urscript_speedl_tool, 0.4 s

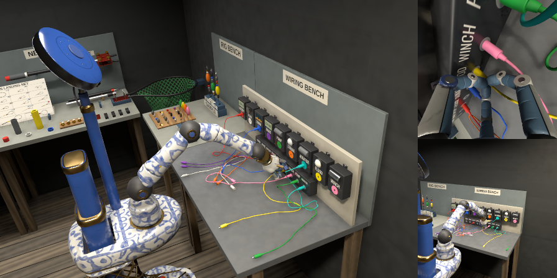R 252 1066 1507, 47 78 42, -81 57 -16, 0, tips 0 -8 130, 8 2 135, -8 2 135. Base. Camera 1930, -5 49 87, 99 10 0

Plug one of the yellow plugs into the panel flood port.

speedl(in_tool([-0.001, -0.003, 0.001, 0.00, 0.00, 0.00]), a=5)
rq_move(243)
set_thumb([0.000, 0.000, 0.000])
set_index([0.000, 0.000, 0.000])
set_middle([0.000, 0.000, 0.000])
set_base([0.000, 0.000, 0.000])
